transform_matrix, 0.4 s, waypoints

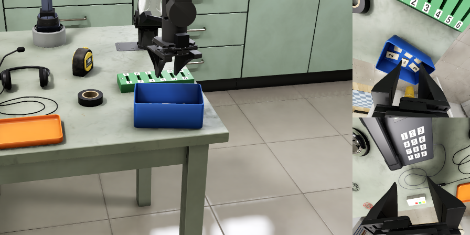R 399 -294 118, -5 -3 -100, 0 100 -3, 75. L 475 289 99, 9 0 -100, -24 97 -2, 44. Camera 1652 83 638, -86 17 -48, 18 98 4
right matrix: -0.999 -0.001 -0.054 0.399 0.000 1.000 -0.026 -0.294 0.055 -0.026 -0.998 0.118; gripper: 0.075
left matrix: -0.967 -0.238 0.094 0.475 -0.239 0.971 0.002 0.289 -0.092 -0.021 -0.996 0.099; gripper: 0.044

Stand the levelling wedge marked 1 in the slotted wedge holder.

left matrix: -0.926 -0.347 0.146 0.514 -0.351 0.936 -0.001 0.286 -0.136 -0.052 -0.989 0.091
